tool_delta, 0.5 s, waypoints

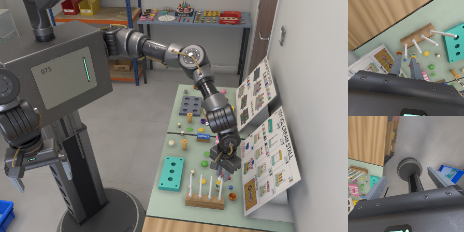R -352 583 469, 0 100 0, -94 0 -33, 110. L 171 838 687, 0 100 0, -65 0 76, 24. Base. Camera 1019, -1 62 78, 100 2 0

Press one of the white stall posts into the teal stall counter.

R500500500 L501499553500500499500 B500500500
